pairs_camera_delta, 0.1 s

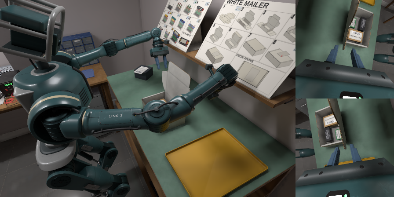R 239 -4 776, -22 40 89, 92 -23 32, 33. L 93 -202 1043, 20 98 10, -92 22 -33, 40. Base. Camera 703, -8 -79 -61

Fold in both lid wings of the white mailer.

R: position x=-5 y=+12 z=+26 grip=-33 | L: position x=+4 y=+25 z=+3 rotation rx=-0.5 ry=-0.3 rz=-0.4 grip=-10 | base forward=+0 left=+0 turn_left=+0.0
